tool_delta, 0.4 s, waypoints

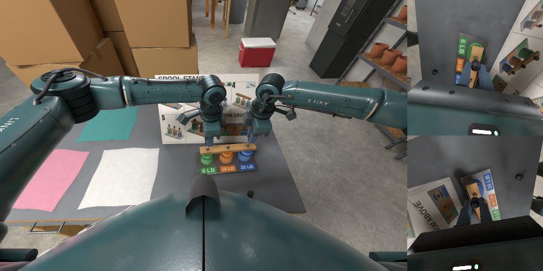R 174 443 358, 0 100 1, 0 1 -100, 18. L 20 441 342, 0 100 0, -10 0 99, 19. Base. Head 0 50. Camera 1388, 0 77 64, 100 0 0

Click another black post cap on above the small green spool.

R499501515500500500482 L500500500500500500482 E500499
